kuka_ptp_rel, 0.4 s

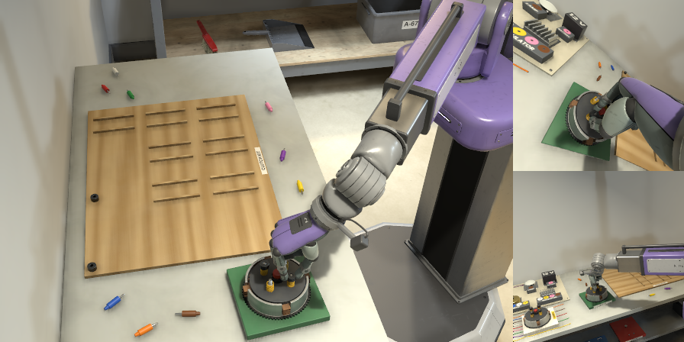R joints -34 85 85 -32 -65 63, 625 294 950, -1 2 -100, 94 -35 -1, 0, tips 15 35 122, 17 61 122, 7 33 70, -8 28 64, -17 31 57. Torso joints 705. Base. Camera 997 916 1847, -32 -67 -67, -90 43 0

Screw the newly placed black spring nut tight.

PTP_REL {A1 -1.44, A2 0.64, A3 91.6, A4 0.57, A5 -30.23, A6 40.83}
